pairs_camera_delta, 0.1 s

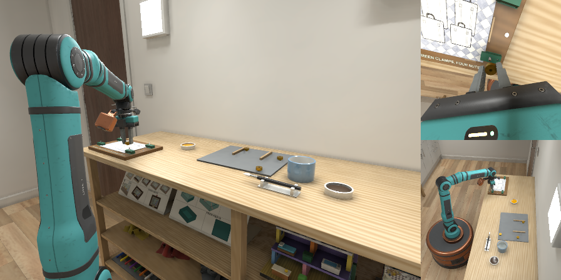R -394 7 1137, 3 97 23, 98 2 -19, 25. Base. Camera 1180, -2 -97 -23

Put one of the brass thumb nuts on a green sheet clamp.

position x=+0 y=+1 z=+1 grip=-25 | base forward=+0 left=+0 turn_left=+0.0
